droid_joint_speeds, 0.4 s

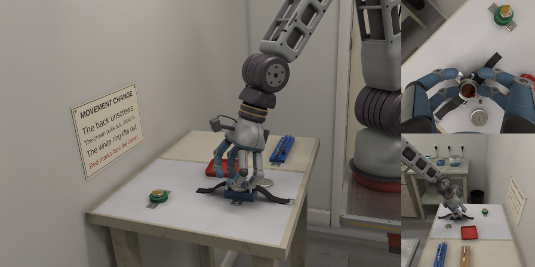R joints -46 8 133 -1 17 90, 636 330 40, 26 27 -93, 72 -70 0, 31, tips 19 -24 130, 18 24 131, -18 24 130, -18 -23 130. Torso joints 296. Camera 388 1004 417, 39 -86 -33, -92 -39 -9

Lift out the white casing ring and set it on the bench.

[0.00, -0.01, 0.01, 0.00, 0.00, 0.00, 0.84, 0.000, 0.009, -0.001, 0.000, -0.015, -0.001, 0.000, -0.006, -0.001, 0.000, 0.007, -0.002, 0.000]
